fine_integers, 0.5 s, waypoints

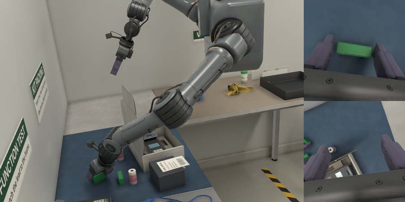R 509 -150 391, 50 0 -87, 0 -100 0, 91. L 601 178 38, 44 -47 -77, -73 -69 0, 71. Base. Camera 311 1341 797, 3 -93 -37, -100 1 -10
50881,-15014,39088,30333,-28,8129,9060,60139,17785,3834,25013,-10821,9063,7100,0,0,0

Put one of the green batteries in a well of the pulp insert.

50876,-15017,39088,30334,-30,8127,9060,60138,17785,3834,25021,-10815,9070,5898,-6,3,0
